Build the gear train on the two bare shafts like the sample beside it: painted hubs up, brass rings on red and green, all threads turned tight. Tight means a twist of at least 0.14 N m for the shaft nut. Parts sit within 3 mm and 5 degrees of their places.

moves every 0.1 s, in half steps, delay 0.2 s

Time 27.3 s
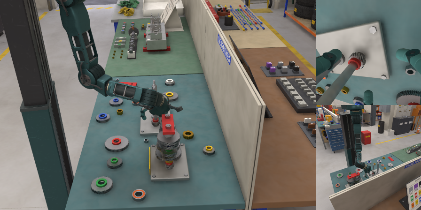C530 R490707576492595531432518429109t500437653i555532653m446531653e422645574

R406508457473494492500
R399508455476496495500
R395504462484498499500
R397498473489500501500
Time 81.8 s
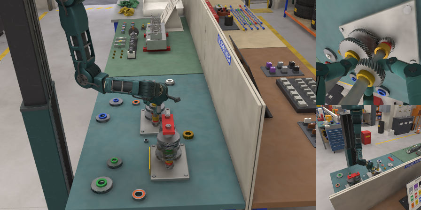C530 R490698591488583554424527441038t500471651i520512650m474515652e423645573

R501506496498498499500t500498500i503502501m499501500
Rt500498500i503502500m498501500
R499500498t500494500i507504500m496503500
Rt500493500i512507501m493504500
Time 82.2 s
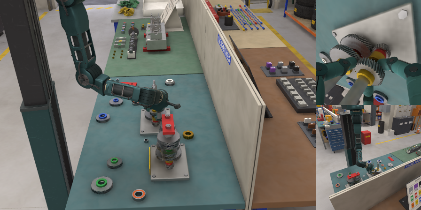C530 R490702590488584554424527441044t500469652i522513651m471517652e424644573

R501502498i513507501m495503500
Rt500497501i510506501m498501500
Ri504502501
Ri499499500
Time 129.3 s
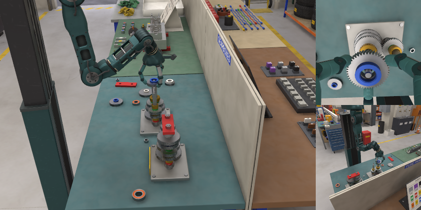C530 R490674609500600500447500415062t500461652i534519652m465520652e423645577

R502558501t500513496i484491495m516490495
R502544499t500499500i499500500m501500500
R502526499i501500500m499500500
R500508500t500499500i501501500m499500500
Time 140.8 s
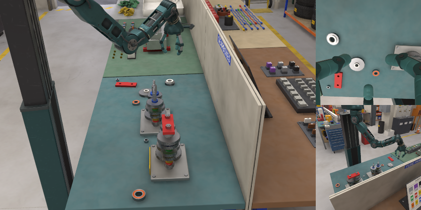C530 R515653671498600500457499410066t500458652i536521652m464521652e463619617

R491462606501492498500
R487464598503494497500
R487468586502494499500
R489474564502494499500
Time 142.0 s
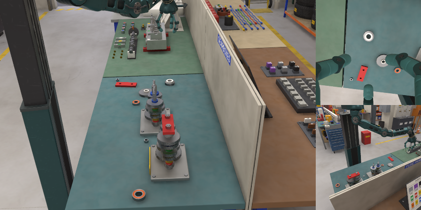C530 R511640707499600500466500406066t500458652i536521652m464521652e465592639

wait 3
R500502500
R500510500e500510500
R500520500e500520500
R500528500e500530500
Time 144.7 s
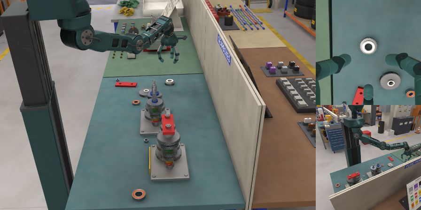C530 R511687707499600500466500406066t500458652i536521652m464521652e465637639

R500544500e500544500
R500542500e500544500
R500542500e500544500
R501544498e500544500
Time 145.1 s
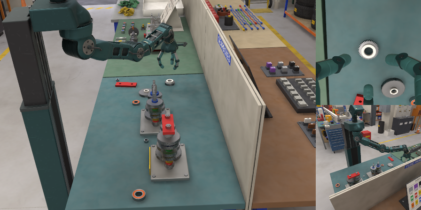C530 R511698707499600500466500406066t500458652i536521652m464521652e465647639

R501542498e500542500
R500540500e500540500
R500534500e500540500
R500526500e499536502
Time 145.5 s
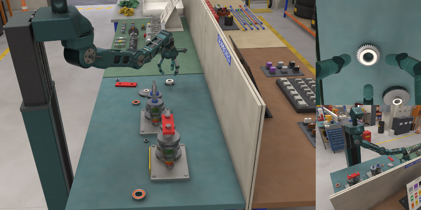C530 R511706707499600500466500406066t500458652i536521652m464521652e465656639

R500516500e500522500
Re500508500
hold
hold
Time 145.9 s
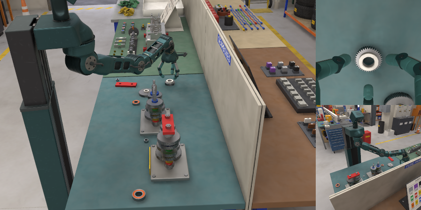C530 R511710707499600500466500406066t500458652i536521652m464521652e466661639

R498516499
R498532499
R498542499
R498544499501498498500
R498538499
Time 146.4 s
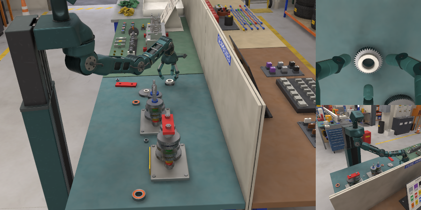C530 R511714707499600500466500406066t500458652i536521652m464521652e465663638

R500526500500500500500
R500514500
hold
hold
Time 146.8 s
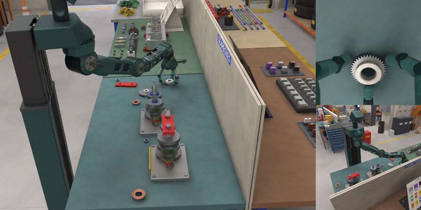C530 R510721707500600500466500406066t500458652i536521652m464521652e465664638

Rt500502501i499499501m502499501
Rt500508501i494496501m507496501
Rt500512500i490494500m510494500
Rt500508500i490494500m511494500
Rt500501500i499499500m501499500
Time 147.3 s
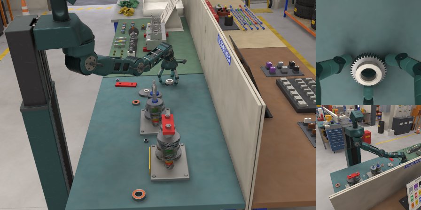C530 R510721707500600500466500406059t500463653i533519653m467519653e465664638

Rt500511496i488493495m512493495
Rt500521492i476486489m524486489
Rt500528487i467481482m533481482
Rt500527488
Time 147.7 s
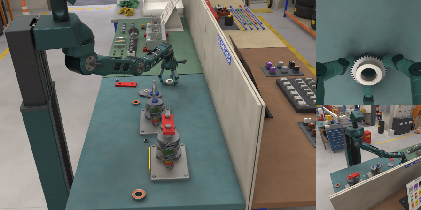C530 R510721707500600500466500406051t500467652i529517652m471517652e465664638

R501504498
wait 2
R501484498
R499468496
R501468490
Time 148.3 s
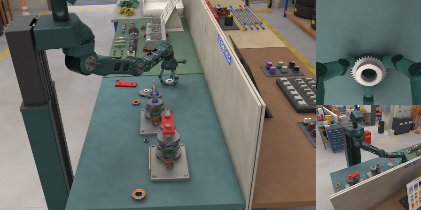C530 R510721707500600500466500406049t500468652i529517652m471517652e465664638

R498480479
R495484467500502500500
R492482458
R488484448500502500500
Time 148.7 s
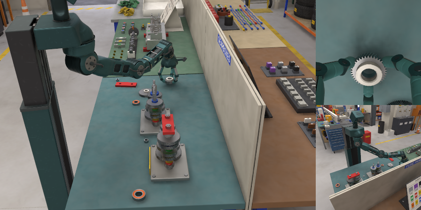C530 R510716704500600500466500406049t500468652i529517652m471517652e464670635

R486484442
R486484437498502499500
R487482440
R489486453499502502500
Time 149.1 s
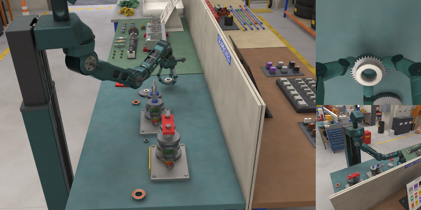C530 R508712692500600500465500406049t500468652i529517652m471517652e462681628

R491490466499502502500
R495494482
hold
hold
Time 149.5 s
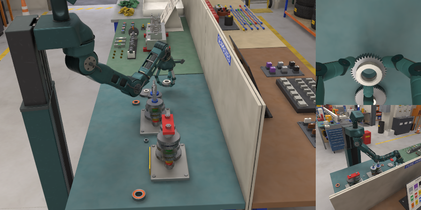C530 R505710683500600500463500407049t500468652i529517652m471517652e461685624

hold
hold
hold
R500494500
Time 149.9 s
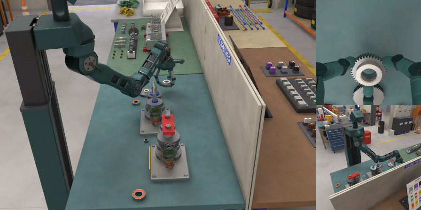C530 R505710683500600500464500407049t500468652i529517652m471517652e461685624

R500486500e500488500
R500476500e498478499
R498468499e498470499
R499462498e498464499
R500454500e500458500
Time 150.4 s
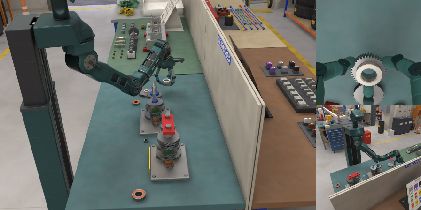C530 R505706683500600500464500407049t500468652i529517652m471517652e461681624

R500448500e501454502
R500446500e501454502
R500452500e499456502
R500458500e500460500
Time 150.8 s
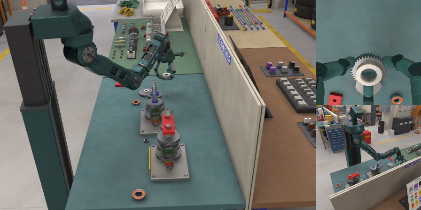C530 R505696683500600500464500407049t500468652i529517652m471517652e461671624

R498458499e500462500
R500460500e500462500
R500462500e500462500
R501462498e498462499
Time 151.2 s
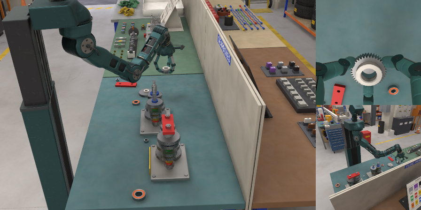C530 R505687683500600500464500407049t500468652i529517652m471517652e461662624

R501458498e500460500
R500456500e500460500
R498458499e500462500
R498460499e498462499
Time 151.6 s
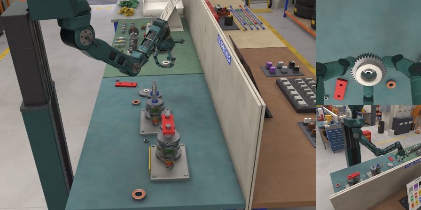C530 R505679683500600500464500407049t500468652i529517652m471517652e461654624

R500458500e500460500
R500458500e500460500
R501460498e500462500
R501462498e498462499
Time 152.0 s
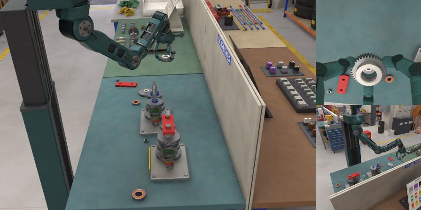C530 R505670683500600500464500407049t500468652i529517652m471517652e461645624

R498460499e498460499
R498456499e500458500
R500456500e500458500
R500456500e500458500
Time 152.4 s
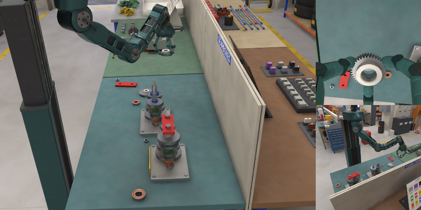C530 R505661683500600500464500407049t500468652i529517652m471517652e461636624

R500456500e500458500
R500456500e500460500
R501460498e500462500
R499462498e498462499
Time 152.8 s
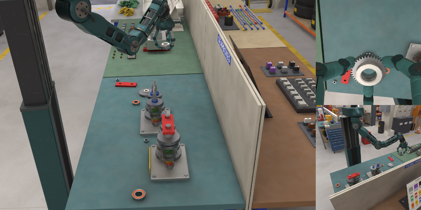C530 R505652683500600500464500407049t500468652i529517652m471517652e461627624

R498460499e498460499
R500462500e498460499
R500470500e497464497
R500478500e497476497
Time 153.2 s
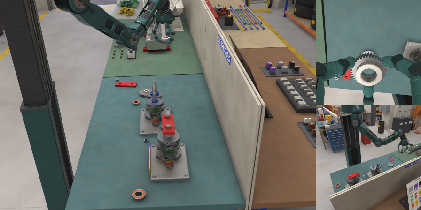C530 R505644683500600500464500407049t500468652i529517652m471517652e461619624

R498486499e498490499
R499494498
hold
hold
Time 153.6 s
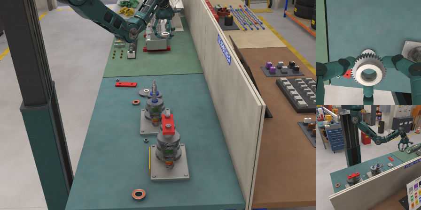C530 R505640683500600500464500407049t500468652i529517652m471517652e461615624

hold
R495504474500502500500
R490514445
R484522416500504500500
R482526394
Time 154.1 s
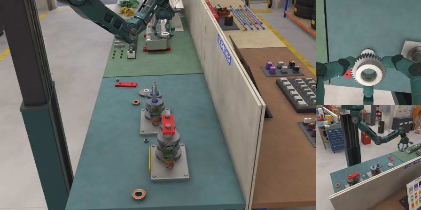C530 R504642677500600500463500407049t500468652i529517652m471517652e459619620

R479530385500504500500
R477532382500504500500
R475532384500504500500
R475530384499506502500
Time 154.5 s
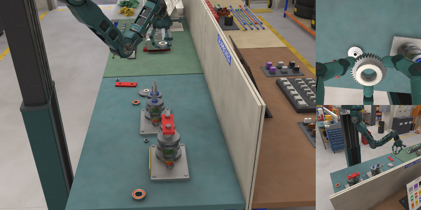C530 R501648656501600500460501408049t500468652i529517652m471517652e452632604

R474530386498506501500
R472530385498506501500
R474528387
R476526394500504500500
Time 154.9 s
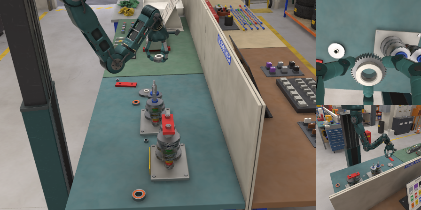C530 R495655631500600500456501410049t500468652i529517652m471517652e441641588

R480524421500506500500
R485522452
R494512477
hold
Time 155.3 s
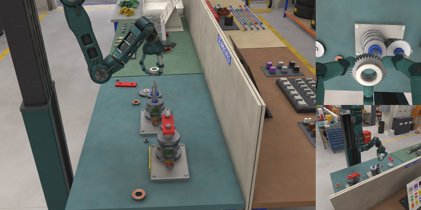C530 R490661611500600501453501412049t500468652i529517652m471517652e431644579

hold
R499498502
R498498499
R499506498
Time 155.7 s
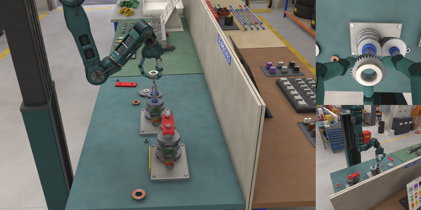C530 R490662609500600501453501412049t500468652i529517652m471517652e430644579

R501522498498500499500
R501532498
R500536500
R500536500
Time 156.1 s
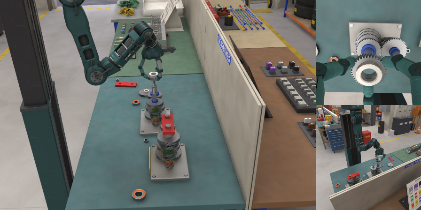C530 R490665609500600500453500412049t500468652i529517652m471517652e428644578

R500536500
R500540500
R500542500
R500542500t500513496i483491494m517491494
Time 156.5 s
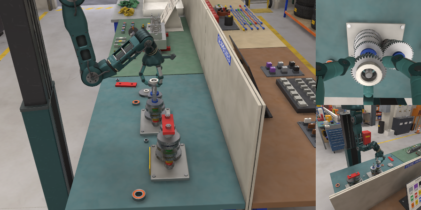C530 R490674609500600500453500412049t500468652i529517652m471517652e423645577

R500532500t500501500i499500500m501500500
R500518500t500499500i501500500m499500500
Rt500499500i501501500m499501500
Rt500498500i501501500m499500500
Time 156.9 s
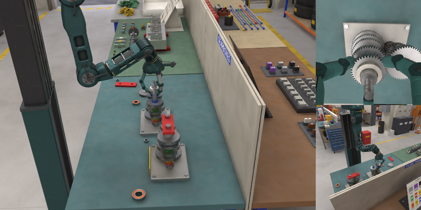C530 R490682609500600500453500412053t500466653i530517652m470518652e421645577

Rt500498500i502501500m499501500
Rt500493500i506503500m495503500
Ri505503500
R500496500t500498500i501501500m498501500
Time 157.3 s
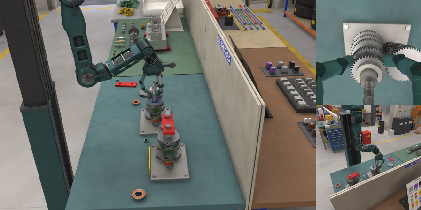C530 R490682609501600500453500412057t500464653i532519652m468518652e421645576

R500476500t500495500i504502500m496503500
R503458505t500490500i508505500m491505500
R509460519501498502500t500486500i512507500m488507500
R514474538501496502500
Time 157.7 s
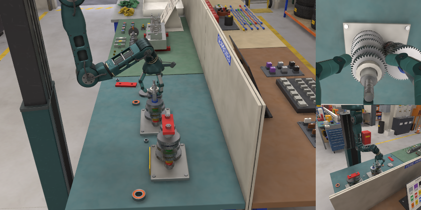C530 R490679609501600500453500412069t500457653i537521652m463521652e422645577

R517502560500494500500
R516526578500492500500t500498500
R507540594500490500500
R494546603500490500500
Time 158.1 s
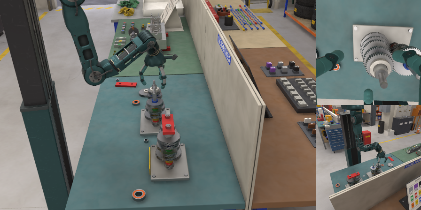C530 R493676619500600500456500410093t500445653i547527652m453527652e430644581

R482554601502492501500
R474558599502492501500
R470558598502492501500
R468556597502492499500
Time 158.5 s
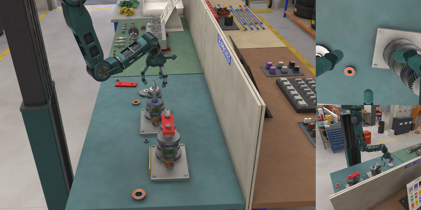C530 R491687641499600499463499407094t500444653i548528652m452527652e433643588

R467554596502492499500
R463554595502492499500
R459550592501494498500
R462546583501494498500
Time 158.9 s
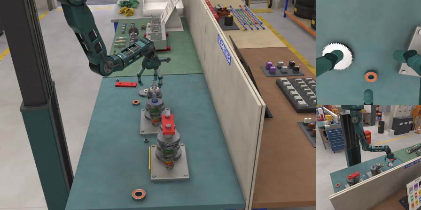C530 R484699662499600499469499405094t500444653i548528652m452528652e436640598

R473538555502496499500
R486530527
R495516509
hold
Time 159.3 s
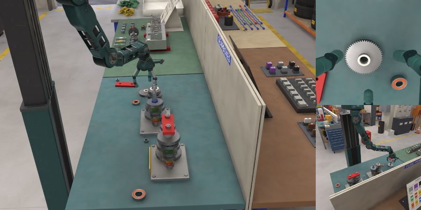C530 R477709677500600499472499404094t500444653i548528652m452528652e437636607

hold
R501518498
R500536500
R500542500
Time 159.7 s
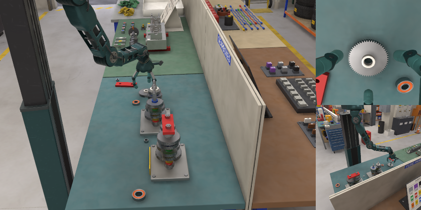C530 R477710678500600500472500404094t500444653i548528652m452528652e438636607

R500540500
R500532500
R500520500
R500510500
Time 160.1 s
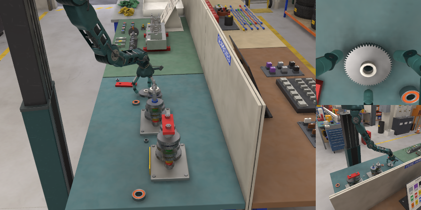C530 R476719678500600500472499404094t500444653i548528652m452528652e440634611

hold
hold
Rt500503500i497499500m503499500
Rt500508500i492496500m507496500
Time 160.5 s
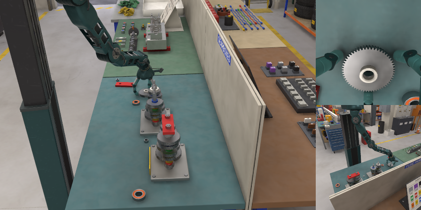C530 R476721678500600500472500404094t500445653i548528652m452528652e440634611

Rt500512500i489494500m511494500
Rt500510499i490494500m510494500
Ri491495499m509495499
Rt500517496i479488495m522487495
Rt500526493i467481489m534480489
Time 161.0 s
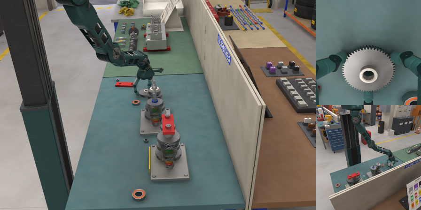C530 R477721678500600500472500404078t500454652i541524652m458524652e440634611

Rt500527492i467481488m534480488
R499502498t500526493i467481489
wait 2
R501488498
R502470494
R509448484
R512434466
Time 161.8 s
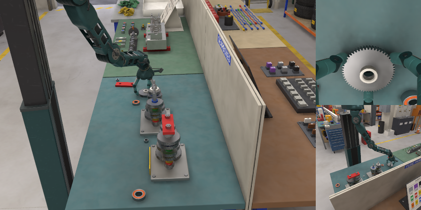C530 R476719677500600499472499404078t500454652i541524652m458524652e439635609

R516428448502504501500
R522426436502506501500
R526422428500506500500
R529416425498506499500
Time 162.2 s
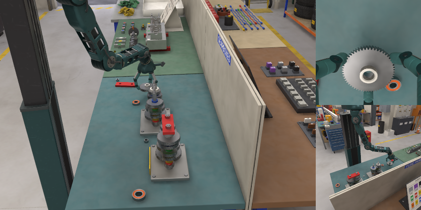C530 R480705667500600501470501405078t500454652i541524652m458524652e435640598

R532414422498508499500
R533416420500510500500
R533416420499512502500
R531416418498512501500
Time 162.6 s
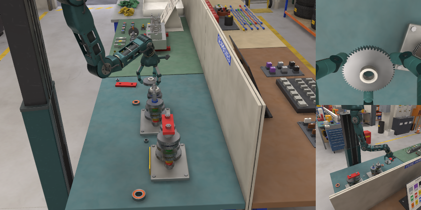C530 R486687650500600501464501407078t500454652i541524652m458524652e432642589

R531418418498512499500
R530420415498514499500
R525426409500516500500
R519436403500520500500
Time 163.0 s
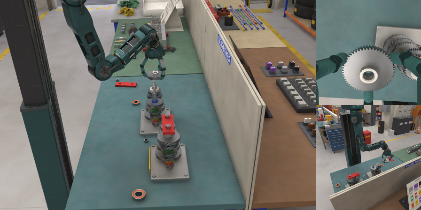C530 R493670632500600500455500411078t500454652i541524652m458524652e435643586

R505458395498522499500
R492478389498522499500
R481492390500522500500
R478498399498522499500
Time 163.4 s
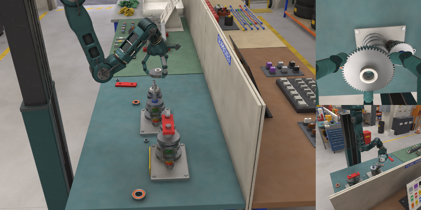C530 R494661609500600501442501419078t500454652i541524652m458524652e433643580

R481502423498518501500
R488506448498512501500
R497504476498506499500
R500500494
